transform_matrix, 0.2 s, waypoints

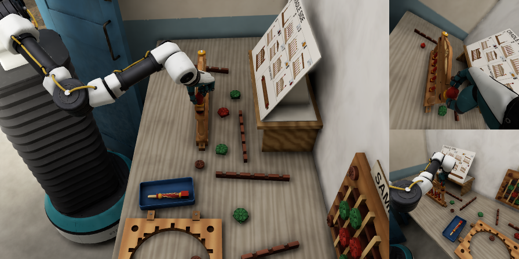R 463 -521 241, 0 0 -100, 87 49 0, 33, tips 15 22 124, 24 71 125, 6 71 125, -10 40 64, -22 40 57. Base. Camera 42 -1302 1024, 31 61 -73, 86 -51 -6
matrix: -0.487 0.873 0.002 0.463 0.873 0.487 -0.003 -0.521 -0.004 0.000 -1.000 0.241; gripper: 0.033; thumb: 0.015 0.022 0.124; index: 0.024 0.071 0.125; middle: 0.006 0.071 0.125; ring: -0.010 0.040 0.064; little: -0.022 0.040 0.057
base: 0.000 0.000 0.000

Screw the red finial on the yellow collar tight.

matrix: -0.487 0.874 0.001 0.463 0.874 0.487 -0.003 -0.521 -0.004 0.000 -1.000 0.241; gripper: 0.034; ring: -0.010 0.040 0.066; little: -0.021 0.039 0.060
